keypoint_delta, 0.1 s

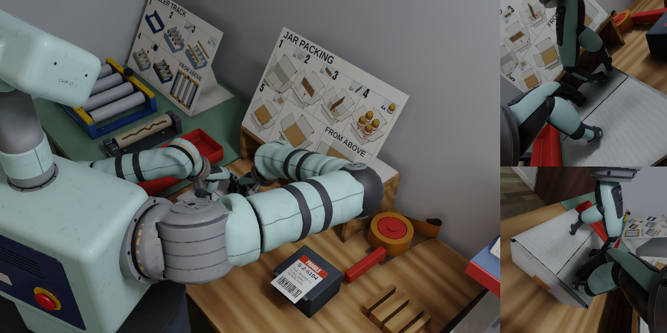R 5 951 895, 11 98 -14, -62 18 76, 6, tips 13 30 105, 18 50 106, 3 48 105. L -72 956 928, 1 100 1, -77 1 -64, 54, tips 13 -7 104, 18 -73 105, 3 -73 105. Base. Camera 1084, 0 68 74, 100 0 0

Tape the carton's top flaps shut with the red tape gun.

R530487485514496483481503523t500486500i500516499m500514500 L500501500503501503496501497t502498500i500500500m500500500 B500500500
